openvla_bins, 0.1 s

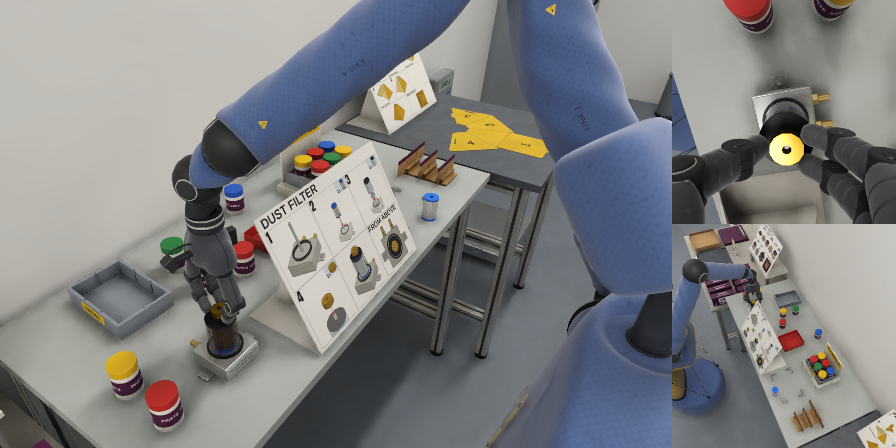R -211 149 904, -1 83 56, -67 -42 61, 27, tips 0 -25 177, 15 25 178, -15 24 178. Base. Camera 774, 1 -83 -56

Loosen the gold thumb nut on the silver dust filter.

128 128 128 128 127 128 57 128 128 128 128 128 128 128 128 128 128 128 128
